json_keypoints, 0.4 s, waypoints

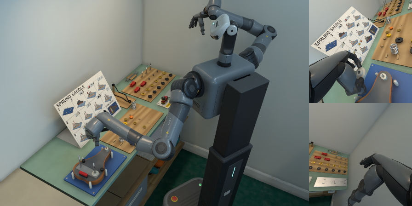R 550 -253 501, 0 0 -100, 100 0 0, 96, tips 17 -13 122, 29 106 123, 6 107 125, -18 107 121. L 316 584 129, -1 -1 -100, -99 13 1, 16, tips 16 -24 108, 26 -67 109, 6 -45 64, -14 -42 57. Base. Camera -789 953 1287, 65 -44 -62, -54 -84 3
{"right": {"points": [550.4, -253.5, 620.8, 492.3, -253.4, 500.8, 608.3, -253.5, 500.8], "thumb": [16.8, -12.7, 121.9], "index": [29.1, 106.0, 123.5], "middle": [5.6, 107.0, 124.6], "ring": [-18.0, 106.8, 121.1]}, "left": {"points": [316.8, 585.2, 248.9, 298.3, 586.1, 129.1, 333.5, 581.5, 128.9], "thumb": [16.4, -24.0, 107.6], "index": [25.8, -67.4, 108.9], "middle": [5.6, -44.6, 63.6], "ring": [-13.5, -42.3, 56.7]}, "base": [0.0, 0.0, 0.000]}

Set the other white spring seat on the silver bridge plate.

{"right": {"points": [550.6, -253.5, 620.7, 492.6, -253.4, 500.7, 608.6, -253.5, 500.6]}, "left": {"points": [261.3, 684.7, 281.9, 251.0, 679.3, 162.0, 269.9, 686.4, 161.8], "thumb": [17.4, -31.7, 105.0], "index": [24.8, -57.5, 104.9], "middle": [5.6, -44.1, 63.9], "ring": [-13.4, -42.4, 56.6]}}
